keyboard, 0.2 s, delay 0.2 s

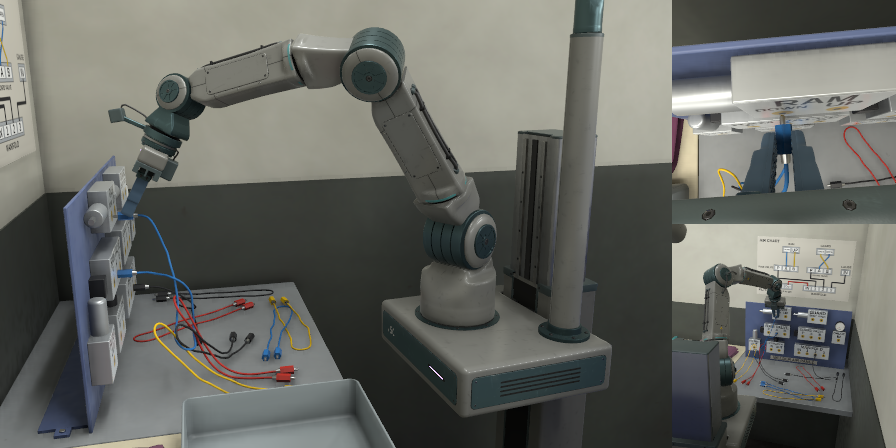R -379 232 1115, -46 88 -11, -23 0 97, 13. Base. Camera 555, 0 23 97, 100 1 0

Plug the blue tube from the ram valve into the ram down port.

> a9 r1 s2 x12
